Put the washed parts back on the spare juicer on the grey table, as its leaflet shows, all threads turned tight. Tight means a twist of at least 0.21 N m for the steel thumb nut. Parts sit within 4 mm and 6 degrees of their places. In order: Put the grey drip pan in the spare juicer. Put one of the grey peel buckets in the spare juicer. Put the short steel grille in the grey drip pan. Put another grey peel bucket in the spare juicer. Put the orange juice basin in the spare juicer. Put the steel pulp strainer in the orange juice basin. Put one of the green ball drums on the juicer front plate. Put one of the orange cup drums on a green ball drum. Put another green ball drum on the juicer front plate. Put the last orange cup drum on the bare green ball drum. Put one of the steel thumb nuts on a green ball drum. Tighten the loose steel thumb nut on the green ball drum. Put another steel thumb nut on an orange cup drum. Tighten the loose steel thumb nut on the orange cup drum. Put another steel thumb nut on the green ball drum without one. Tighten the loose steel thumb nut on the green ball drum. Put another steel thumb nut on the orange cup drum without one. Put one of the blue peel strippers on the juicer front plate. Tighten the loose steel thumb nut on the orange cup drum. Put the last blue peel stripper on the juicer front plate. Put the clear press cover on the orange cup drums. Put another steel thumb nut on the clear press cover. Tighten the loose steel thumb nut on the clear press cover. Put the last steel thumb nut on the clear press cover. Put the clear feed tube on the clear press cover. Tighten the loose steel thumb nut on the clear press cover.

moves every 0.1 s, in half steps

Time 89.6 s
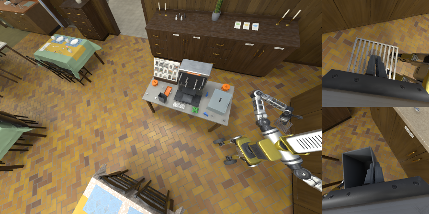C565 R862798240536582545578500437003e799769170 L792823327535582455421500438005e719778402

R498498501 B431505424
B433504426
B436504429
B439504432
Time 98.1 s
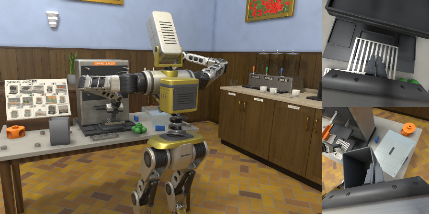C512 R513548720449582525544500590003e600520669 L414617682474583549589500546005e398544593

L473526549
L475522543
L481516532
L489512521
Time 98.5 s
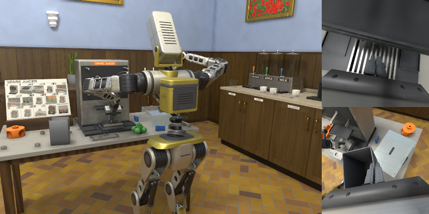C512 R512548720449582525544500590003e600520669 L409622690474583549588500547005e402548600

L494504511
hold
hold
L500500502504500501500
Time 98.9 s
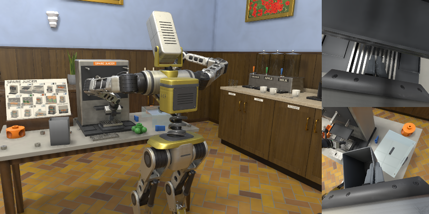C512 R512548720449582525544500590003e600520669 L409622691474583549588500547005e403549600

L499500504506500501500
L499502506508500499500
L501502508510502498500
L499504506510502499500
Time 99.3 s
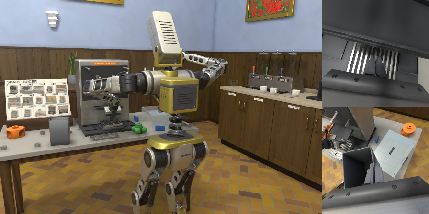C512 R512548720449582525544500590003e600520669 L409623692475580555589496546005e403550599

L499504504508500499500
L500506502
L500506498
L499502494
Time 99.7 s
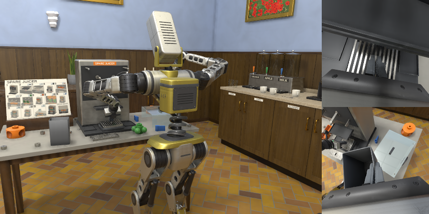C512 R512548720449582525544500590003e600520669 L409624692475578557589495546005e402552599

L497500492
L497500492
hold
hold
L500502498
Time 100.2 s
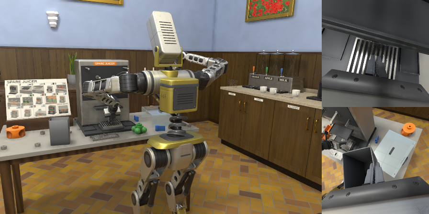C512 R513548720449582525544500590003e600520669 L408624691475578557589495546005e402552597

L500504500496498501500
L502506500494498501500
L502506502492500501500
L502508502492500501500
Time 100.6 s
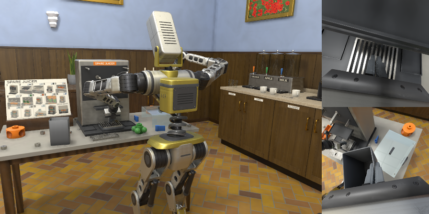C512 R512548720449582525544500590003e600520669 L408626692474580554589498546005e403552599

L502506500494500501500
L500504500496500501500
L500502500
hold
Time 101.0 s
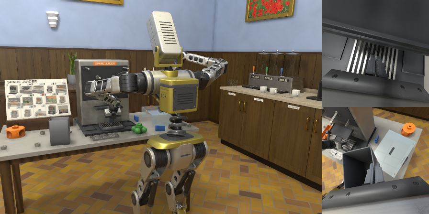C512 R512548720449582525544500590003e600520669 L408627692473582551589500546005e404552601

hold
L500500500
L500504500
L500506500e502498502
L500508500e505498509
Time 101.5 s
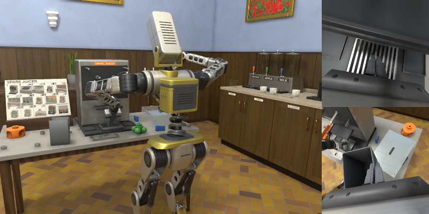C512 R512548720449582525544500590003e600520669 L408628692473582551589500546005e405552601

L500506500e503500505
hold
L500502498
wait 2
L500504500500500500521
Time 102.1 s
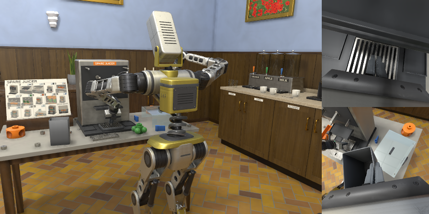C512 R513548720449582525544500590003e600520669 L408629692474582551589500546005e405552602

hold
hold
hold
L500498500
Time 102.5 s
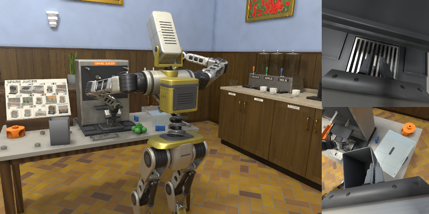C512 R513548720449582525544500590003e600520669 L408629692474582551589500546026e405552602

L503492494
L506484489
L509474483
L512466475
